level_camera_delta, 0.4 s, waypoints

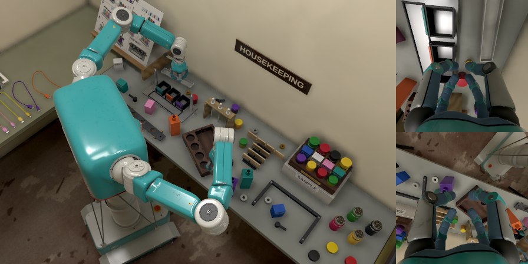R 132 1276 696, 0 100 -1, -41 1 91, 35, tips 0 -24 123, 24 0 123, 0 24 123, -24 0 123. L -42 1424 1302, 0 100 -1, -14 1 99, 20, tips 0 17 123, 17 0 123, 0 -17 123, -17 0 123. Base. Camera 1545, 3 83 56, 100 -4 0

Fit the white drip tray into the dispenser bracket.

R501501499500499500501t500500500i500500500m500500500r500500500 L500550565501493500499t500499499i500500500m500500500r499500500 B500500500
